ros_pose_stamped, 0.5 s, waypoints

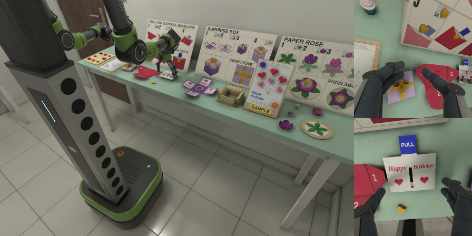R 488 -151 846, 0 0 -100, -12 -99 0, 116, tips 0 -67 146, 12 67 146, -12 66 146. L 550 166 904, 43 -31 -84, -12 -95 29, 35, tips 0 27 145, 12 -25 147, -12 -25 147. Base. Camera -461 -794 1446, 64 40 -65, 48 -87 -7
right_pose: {position: {x: 0.4878, y: -0.1508, z: 0.8458}, orientation: {x: 0.998, y: -0.058, z: -0.001, w: 0.001}}
right_gripper: {position: 0.1164}
right_thumb: {thumb_x: 0.0000, thumb_y: -0.0672, thumb_z: 0.1455}
right_index: {index_x: 0.0115, index_y: 0.0666, index_z: 0.1465}
right_middle: {middle_x: -0.0115, middle_y: 0.0659, middle_z: 0.1464}
left_pose: {position: {x: 0.5502, y: 0.1657, z: 0.9038}, orientation: {x: 0.960, y: -0.025, z: 0.230, w: 0.157}}
left_gripper: {position: 0.0349}
left_thumb: {thumb_x: 0.0000, thumb_y: 0.0268, thumb_z: 0.1455}
left_index: {index_x: 0.0115, index_y: -0.0252, index_z: 0.1468}
left_middle: {middle_x: -0.0115, middle_y: -0.0252, middle_z: 0.1468}
base: {forward: 0.0000, left: 0.0000, turn_left: 0.000}

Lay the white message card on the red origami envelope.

right_pose: {position: {x: 0.4880, y: -0.1491, z: 0.8224}, orientation: {x: 0.998, y: -0.058, z: 0.001, w: -0.002}}
right_gripper: {position: 0.1169}
right_thumb: {thumb_x: 0.0000, thumb_y: -0.0678, thumb_z: 0.1453}
right_index: {index_x: 0.0115, index_y: 0.0665, index_z: 0.1462}
right_middle: {middle_x: -0.0115, middle_y: 0.0663, middle_z: 0.1463}
left_pose: {position: {x: 0.5503, y: 0.1659, z: 0.9038}, orientation: {x: 0.960, y: -0.025, z: 0.230, w: 0.157}}
left_gripper: {position: 0.0351}
left_thumb: {thumb_x: 0.0000, thumb_y: 0.0270, thumb_z: 0.1449}
left_index: {index_x: 0.0115, index_y: -0.0252, index_z: 0.1472}
left_middle: {middle_x: -0.0115, middle_y: -0.0252, middle_z: 0.1472}
base: {forward: 0.0001, left: 0.0002, turn_left: 0.000}
